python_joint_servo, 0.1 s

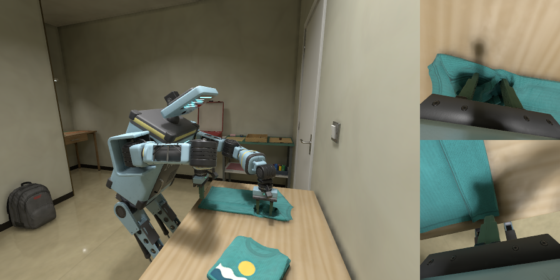R joints 125 13 -111 132 -97 71 -60, 281 -31 843, 0 0 -100, -1 -100 0, 0. L joints 106 -4 -90 46 81 -82 -39, 603 -23 798, 0 -1 -100, -100 0 0, 49. Torso joints 391. Base. Camera 630 -933 1346, -31 93 -20, 95 31 -2
right.servo_j([2.190, 0.220, -1.930, 2.303, -1.701, 1.246, -1.054])
right.gripper.move(0.000)
left.servo_j([1.848, -0.077, -1.569, 0.800, 1.417, -1.429, -0.686])
left.gripper.move(0.049)
torso.move(0.391)
base.move(0.000, 0.000, 0.000)

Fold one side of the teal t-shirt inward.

left.servo_j([1.847, -0.077, -1.569, 0.799, 1.417, -1.428, -0.687])
left.gripper.move(0.056)
